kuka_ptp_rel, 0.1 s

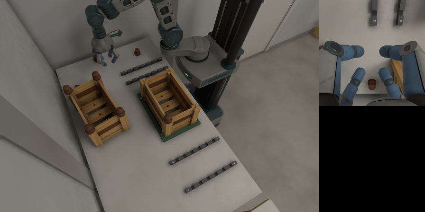R joints 24 -16 10 102 -1 68 -52, 569 -114 156, 0 1 -100, 70 71 0, 47, tips 0 -33 157, 32 0 158, 0 33 158, -33 0 158. Torso joints 589. Base. Camera 683 710 979, -24 -45 -86, -89 46 1

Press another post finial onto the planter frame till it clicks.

PTP_REL {A1 1.65, A2 1.13, A3 3.18, A4 -2.72, A5 0.00, A6 -0.46, A7 -2.78}
GRIP(46.6)
